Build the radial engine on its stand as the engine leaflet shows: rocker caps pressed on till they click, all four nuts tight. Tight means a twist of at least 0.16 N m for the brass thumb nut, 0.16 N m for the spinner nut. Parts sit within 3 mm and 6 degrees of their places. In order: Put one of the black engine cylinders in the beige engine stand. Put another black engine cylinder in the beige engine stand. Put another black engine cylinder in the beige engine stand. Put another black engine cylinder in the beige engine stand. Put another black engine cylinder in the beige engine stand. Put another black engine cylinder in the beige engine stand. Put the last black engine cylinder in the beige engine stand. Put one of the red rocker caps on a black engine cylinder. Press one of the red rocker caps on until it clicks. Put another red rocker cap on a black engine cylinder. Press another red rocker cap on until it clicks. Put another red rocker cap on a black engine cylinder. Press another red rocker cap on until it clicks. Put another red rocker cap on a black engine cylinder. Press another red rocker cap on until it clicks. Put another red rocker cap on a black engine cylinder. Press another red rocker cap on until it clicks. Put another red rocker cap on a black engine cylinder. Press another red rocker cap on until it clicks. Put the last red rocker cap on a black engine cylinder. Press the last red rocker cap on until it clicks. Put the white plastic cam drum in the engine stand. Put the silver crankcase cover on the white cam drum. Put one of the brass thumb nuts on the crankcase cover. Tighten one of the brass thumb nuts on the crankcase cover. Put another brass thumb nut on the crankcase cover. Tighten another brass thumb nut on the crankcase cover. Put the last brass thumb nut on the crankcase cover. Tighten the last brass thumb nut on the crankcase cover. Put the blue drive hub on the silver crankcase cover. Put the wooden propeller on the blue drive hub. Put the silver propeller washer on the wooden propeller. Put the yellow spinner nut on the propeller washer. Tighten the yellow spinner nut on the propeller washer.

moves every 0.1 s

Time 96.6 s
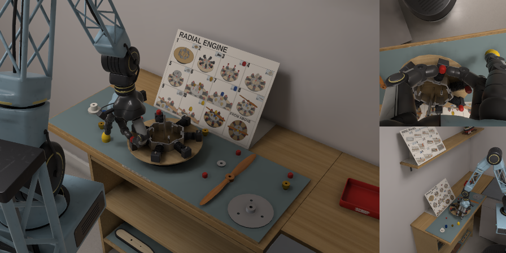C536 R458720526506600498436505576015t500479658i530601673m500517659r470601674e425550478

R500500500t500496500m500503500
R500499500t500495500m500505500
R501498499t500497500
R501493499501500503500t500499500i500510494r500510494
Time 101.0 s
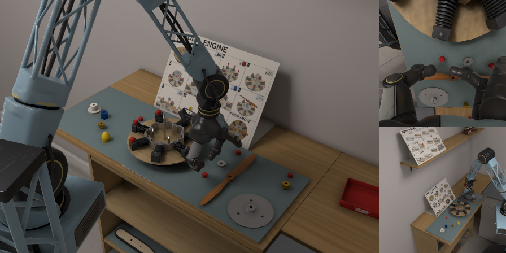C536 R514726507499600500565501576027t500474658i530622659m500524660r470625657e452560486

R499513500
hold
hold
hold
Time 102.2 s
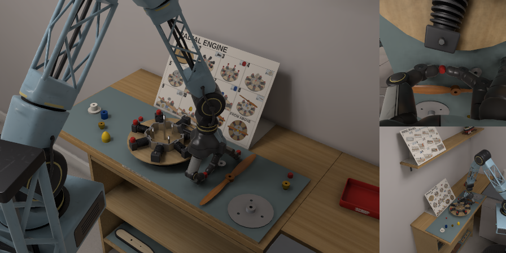C536 R514738507500600500564500577013t500480658i530624657m500516660r470625657e461567491

Rt500500499i500496504m500497498r500496504
Rt500501499i500493506m500496498r500493506
Rt500502499i500493506r500493506
Ri500492506m500496499r500492506
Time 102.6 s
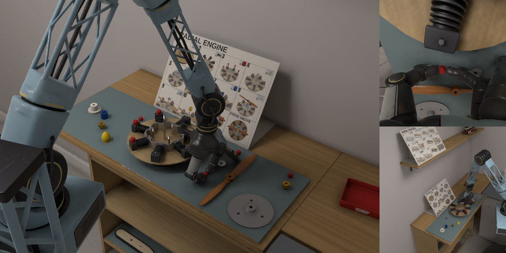C536 R514738507500600500564500577013t500479657i530620661m500515659r470620661e461567491

R500500499t500503499i500492506m500496499r500492506
R500498499
R499494499i500492506r500492506e493498503
R499486499i500492506m500495498r500492506
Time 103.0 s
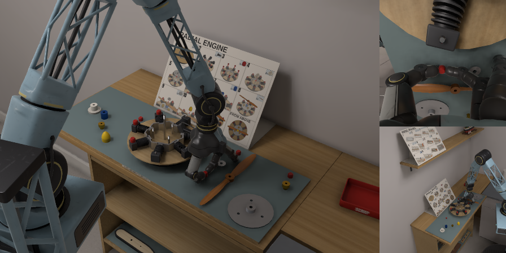C536 R514736507500600501564499577013t500480657i530613666m500515660r470613667e460566490

R499480500i500492505r500492505
R500478500i500494504r500494504
R500482500
R501490500i500495502r500496502
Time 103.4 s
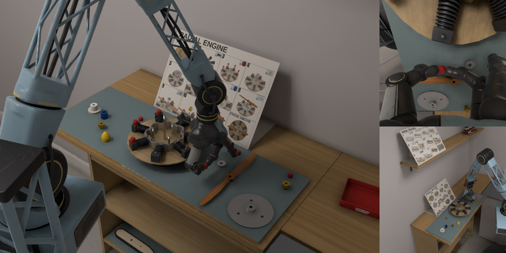C536 R514728507500600500564500577012t500480657i530606671m500515660r470606671e455562488

R500497500i500497501r500498501
Ri500497501r500498501
R500500500i500497501r500498501
R500498500
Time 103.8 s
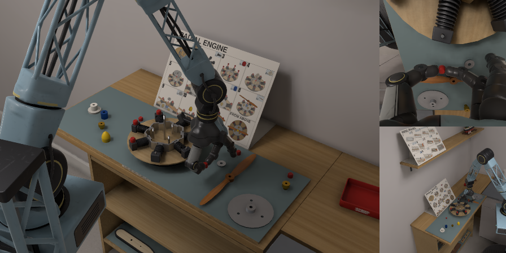C536 R514727507500600500564500577012t500480657i530601673m500515660r470603673e454562487

R499488501500501500500
R496477503500503500500r500498501
R487469510500509500500
R477470517500516500500
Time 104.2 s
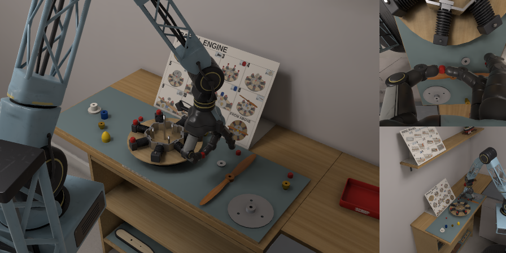C536 R511719508500600500569500573012t500480657i530600673m500515660r470601674e447557484

R472478522500520500500
R472489522499520500500
R479502516499514500500
R488509509500507500500
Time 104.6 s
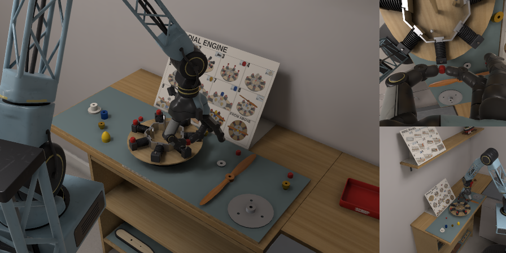C536 R500715517500600500586500551012t500480657i530600673m500515660r470601674e435555485

R496508503500503501500
hold
hold
R499500500
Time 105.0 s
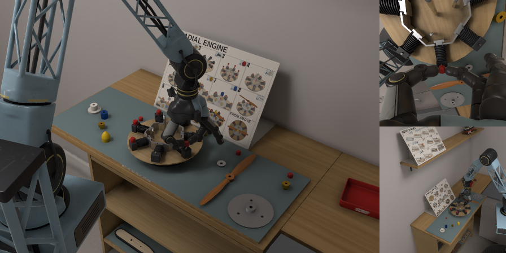C536 R500716518500600500587501550012t500480657i530600673m500515660r470601674e436556487

hold
hold
R500502500498500501500
R500505500497500502500
R500506501497500502500
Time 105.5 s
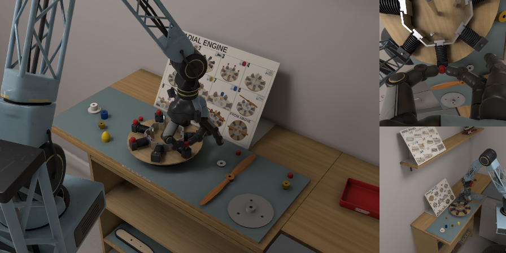C536 R499717517498600497587503550012t500480657i530600673m500515660r470601674e436557489

R501504501t500502499m500496498
R500504500t500501500m500499500
R500505500t500499500m500501500
R500504500
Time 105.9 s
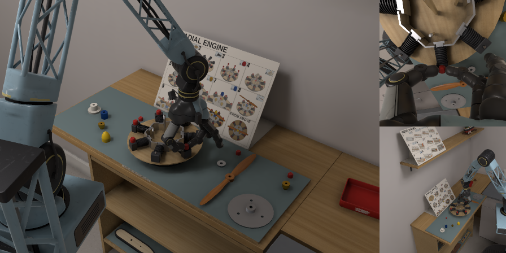C536 R499719518497600496587504550014t500479658i530600673m500516660r470601674e437558491

R500502500t500499500m500501500
Rt500499500m500501500
Rt500496500m500503500
R501499500t500495500m500504500
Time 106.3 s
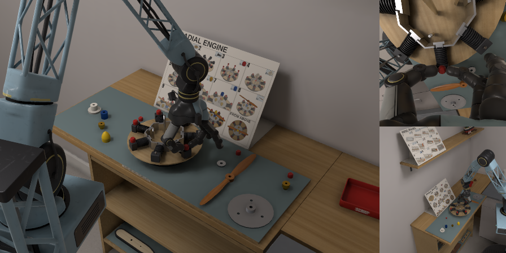C536 R499720518497600496587504550018t500477658i530600673m500518660r470601674e438559491

R500498500m500505500
R499493499502500499500t500499500i500507496r500507496
R499489499504500497500t500501500i500513492r500515491
R502488500i500515491r500516489
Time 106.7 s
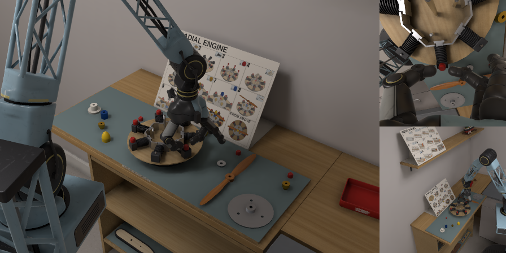C536 R500717518499600499587501550024t500474658i530606670m500522660r470608670e436556488

R506491503i500512492r500513490
R511496507i500509494r500510492
R511499506i500508494r500508494
R508503505i500506495
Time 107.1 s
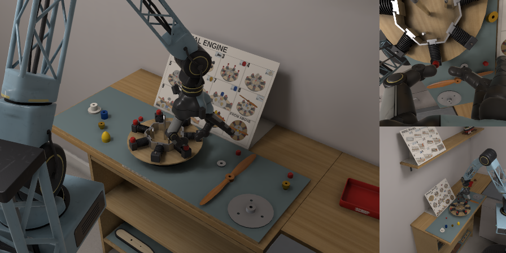C536 R503715520500600500587500550024t500475658i530620660m500522660r470624658e437556488

R504506503i500505496
R502508501
R501508500r500501499
R501508500t500500501
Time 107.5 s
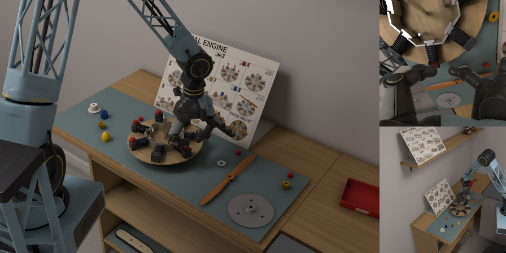C536 R504717520500600499587501550022t500477655i530625657m500522660r470623658e439558490

R501509500e502505506
R501509500t500499503r500502498e501504505
R501507501t500499504e501503503
R501502501t500498505e499500500
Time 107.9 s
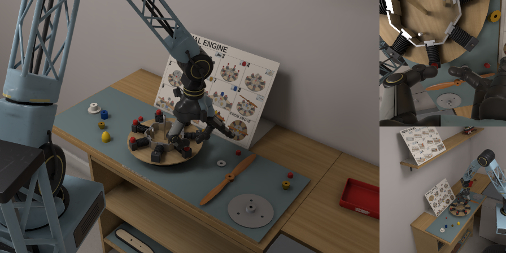C536 R504717520499600499587501550022t500477654i530625657m500522660r470623659e439559491

R501496500t500498506e496497496
R498492499t500498506e494494493
R494488497t500498504e491492489
R490487494t500499500e489490486
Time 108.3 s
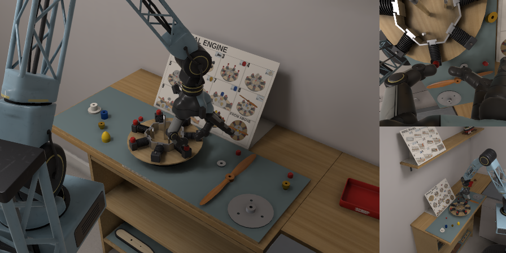C536 R503714519500600500587500550024t500475661i530625657m500522660r470623659e436557488

R487489492t500501498e489490485
R491494494t500501497e493494491
Re497498497
R500500501
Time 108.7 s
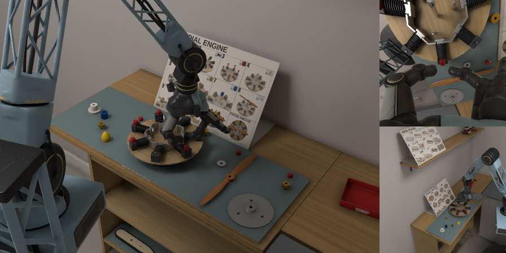C536 R500711518500600500587500550023t500476658i530624657m500522660r470623659e433554484

hold
R501499499t500498500m500502500
R509496498
R519494497500501500500
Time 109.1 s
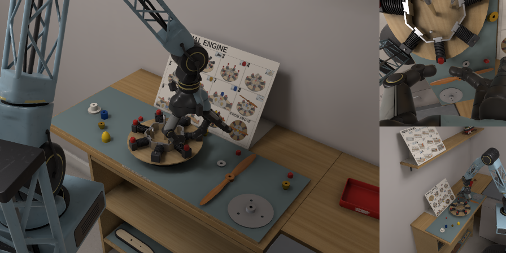C536 R502710517500600500587500550026t500474658i530624657m500524660r470623659e434554484

R534499496500502500500
R547506494500503500500
R555511493500503500500
R558513492501503500500
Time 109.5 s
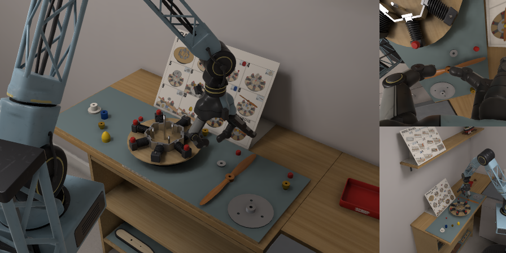C536 R522713515500600499589501546027t500474658i530624657m500524660r470623659e444559489

R558514492e540524518
R559514492500503499500e539526516
R559514493500503499500e540526513
R558514492501503499500
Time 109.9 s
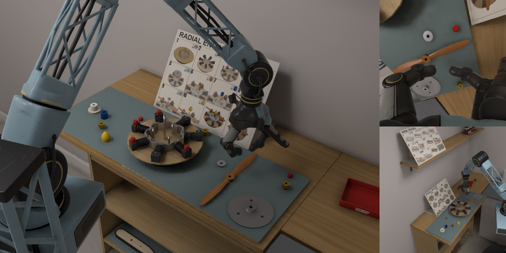C536 R547719512499600499590501543027t500474658i530624657m500524660r470623659e462570496

R558514491501503499500
R558514492500503499500
R554513493500503499500
R548513494
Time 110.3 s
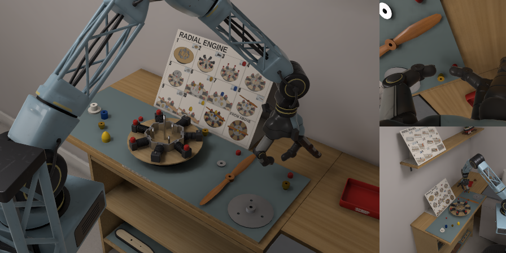C536 R570725509499600499592501539027t500474658i530624657m500524660r470623659e479583498

R536511495501502499500
R524508497
R512503499
R504501499
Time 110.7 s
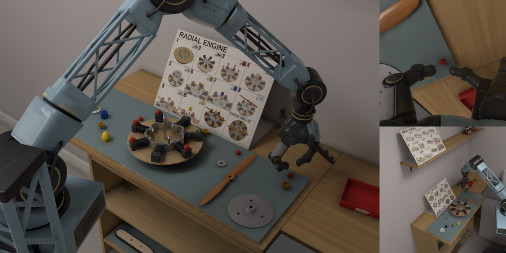C536 R580728507499600500593501538027t500474658i530624657m500524660r470623659e488590498

hold
hold
R500510500e501506505
R500521500t500503500m500498500r500502498
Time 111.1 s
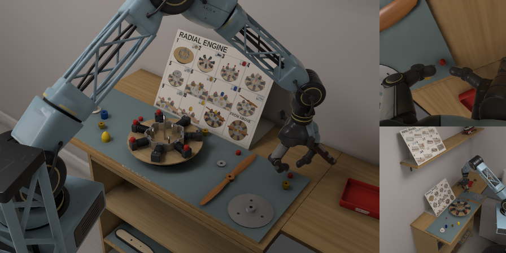C536 R580730507500600500593500538027t500474658i530624657m500524660r470623659e488591498

R500527500t500506500m500495500
R500523499
R500512499m500495500
R499504501t500503500m500495500
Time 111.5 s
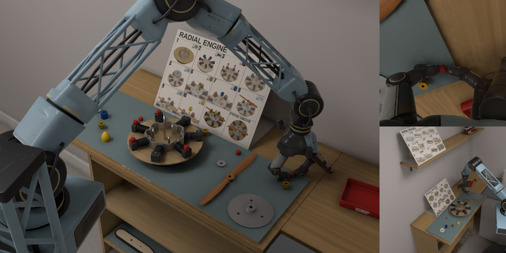C536 R580738507500600500593500538016t500479658i530624657m500519660r470622659e491596500

R499502501m500495500
Rt500499500m500499500
Rt500500499i500499501m500498499r500502498
Rt500501499i500493506m500496498r500498502
Rr500494505
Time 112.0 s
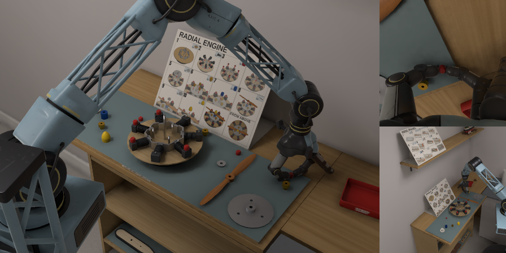C536 R580738507500600500593500538014t500480657i530623659m500517659r470621660e491596500

Rt500502500i500492506r500493506
Ri500492506r500494505
R499498500i500492506m500496499r500496503
R499493500i500492505r500497502
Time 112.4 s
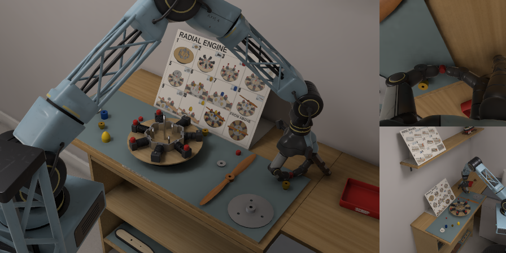C536 R580738507500600500593500538013t500480657i530614665m500516659r470614666e491595499

R500485500t500503499i500492505r500498501
R500479500i500493504m500496499
R500479501i500493504
R500482500
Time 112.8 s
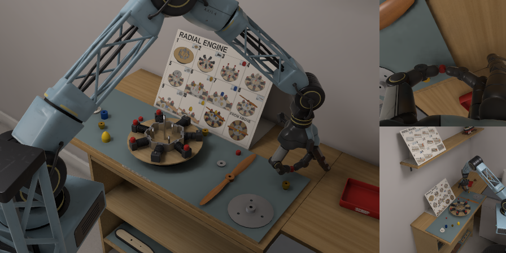C536 R580730507500600500593500538012t500480658i530604672m500516660r470606671e488591498

R500489500
R500496500500501500500
hold
hold
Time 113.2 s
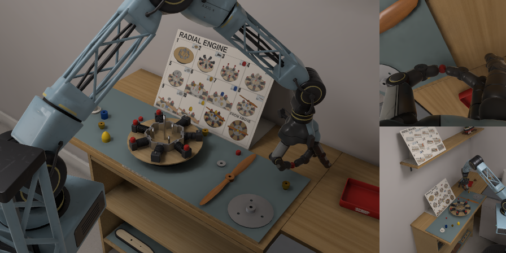C536 R580728507500600500593500537012t500480658i530601673m500516660r470606672e487590498

R496486502
R489473505
R473469512
R457475519
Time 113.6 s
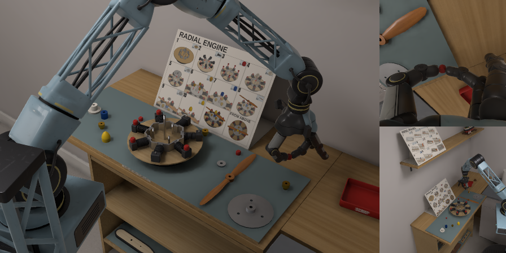C536 R574719510500600501593500537012t500480658i530601673m500516660r470606672e481583497

R448482524e457474507
R445487525e457477507
R444490525e458479505
R444490525
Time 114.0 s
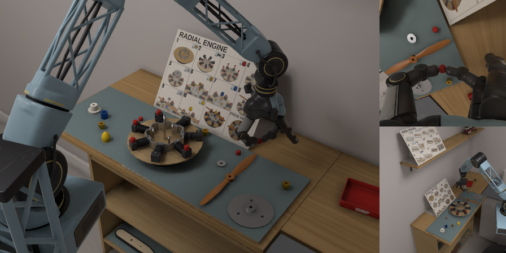C536 R552713520501600501593499537012t500480658i530601673m500516660r470606672e463573499

R444490525
R444491525
R445492525
R445493525
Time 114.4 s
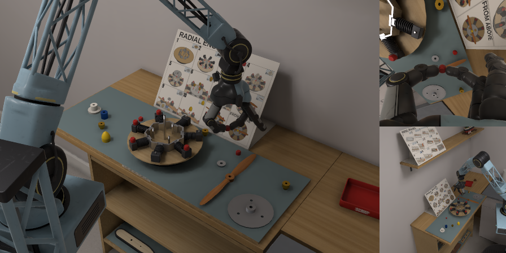C536 R528709530500600500593499537012t500480658i530601673m500516660r470606672e446565498

R449501523
R457511520
R473518513500499501500
R488520506e498508512
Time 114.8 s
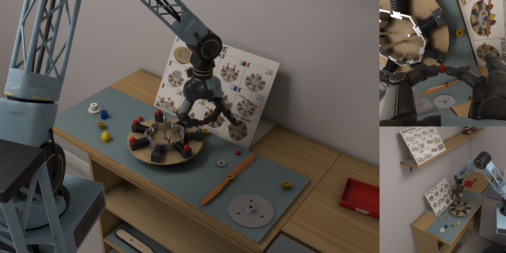C536 R510712538500600500593500537012t500480658i530601673m500516660r470606672e437563499

R497513501e501507509
R500505500e501502503
Re501499499
hold
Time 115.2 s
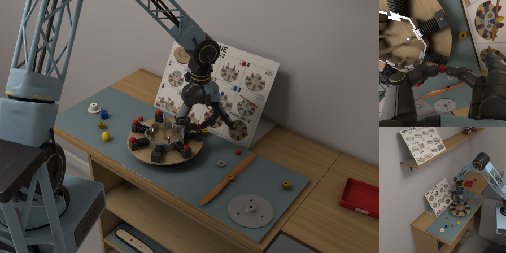C536 R509716538500600500593500538012t500480658i530601673m500516660r470606672e437565501

hold
R500502500498500502500
R500504500496500503500
R501506500496500503500
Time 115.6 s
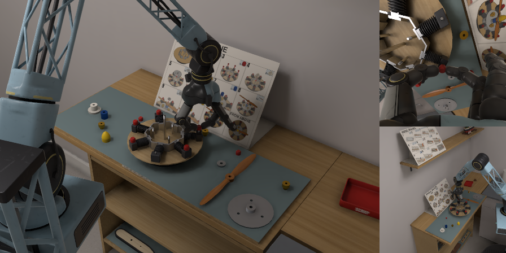C536 R509717538497600497593503538012t500480658i530601673m500516660r470606672e438566503

R500505500r500504497
R500504500t500501500m500499500r500502499
R500505500t500499500m500501500r500501500
R500504500
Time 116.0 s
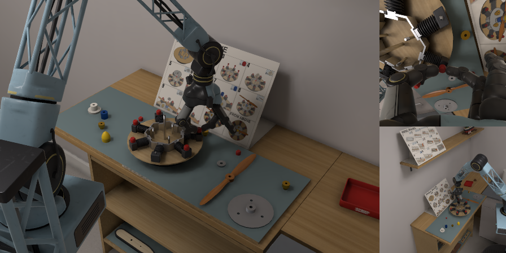C536 R510719539496600496593505538014t500480658i530601673m500516660r470606672e439568505

R500503500t500499500m500501500
Rt500498500m500501500r500499501
R500500500t500496500i500502499m500504500r500500501
R500499500t500495500m500504500
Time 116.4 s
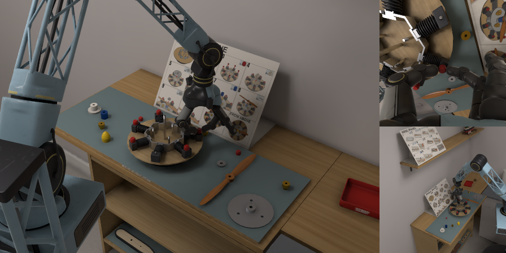C536 R510719539496600496593505538017t500478658i530601673m500518660r470606672e439569505

R499497499501500499500t500497500i500507496m500504500r500506496
R498493500503500498500t500499500i500514491r500509494
R497489500504500497500t500501500i500516489r500514489
R495488499503500497500i500514490
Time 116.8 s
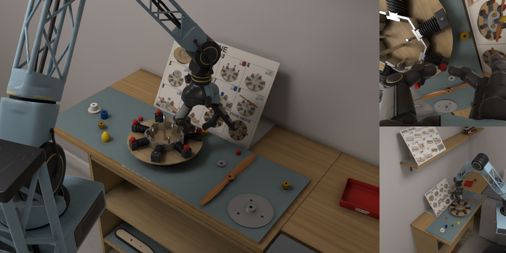C536 R509717539499600499593501538024t500475658i530614666m500522660r470613667e438566502

R492491497i500510492r500507495
R491495496r500504497
R490499496i500503497r500505496
R492503497r500506495
